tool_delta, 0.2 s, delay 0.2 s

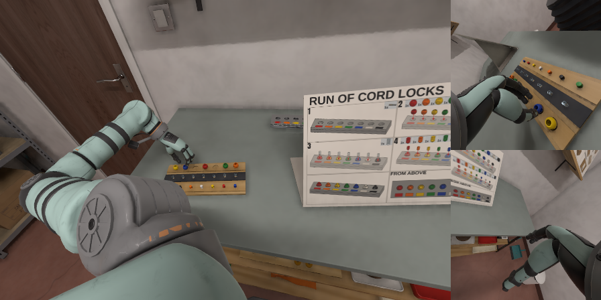R 407 237 -82, 0 100 0, 88 0 47, 81, tips 13 -10 103, 18 89 104, 3 90 105. L -208 466 461, 0 100 0, -97 0 25, 20, tips 12 -24 104, 20 -56 105, 6 -56 105. Base. Head 62 39. Camera 515, -9 68 73, 99 13 0

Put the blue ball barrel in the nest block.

R500500500t500500500i500500500 L499501507500500500499t500500500i500500500m500500500 B500500500 E500500
